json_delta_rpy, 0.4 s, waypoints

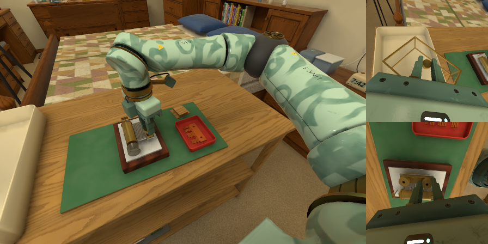R 522 -109 892, 0 0 -100, -98 -21 0, 22. L 608 324 994, 74 -36 -57, -44 -90 0, 21. Base. Head -31 45. Camera 206 -42 1224, 60 -36 -71, -52 -86 0

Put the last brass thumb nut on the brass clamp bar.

{"right": {"position": {"x": -1.2, "y": 1.7, "z": -1.3}, "rotation": {"roll": 0.1, "pitch": 0.2, "yaw": 29.2}, "grip": 0.33}, "left": {"position": {"x": -0.3, "y": 0.3, "z": 0.4}, "rotation": {"roll": 0.0, "pitch": -0.1, "yaw": 0.0}, "grip": 0.00}, "base": {"forward": 0.2, "left": -0.1, "turn_left": 0.0}}
